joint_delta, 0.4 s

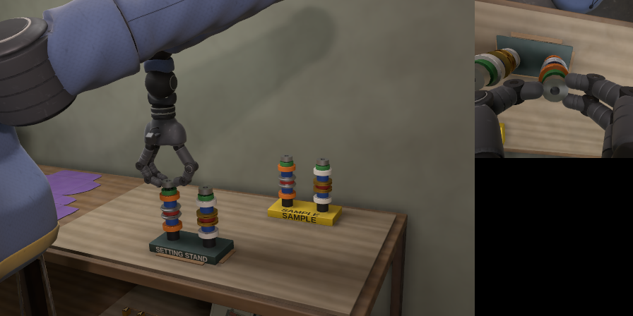R joints 114 39 -120 134 -67 4 89, 551 -176 188, -1 1 -100, -1 100 1, 25, tips 0 -25 158, 15 23 160, -15 23 160. Torso joints 785. Base. Camera -484 -818 612, 88 38 -29, 38 -92 -5

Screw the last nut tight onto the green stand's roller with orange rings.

R490505513502489494926486t500509496i500490496m500490496 B500500500
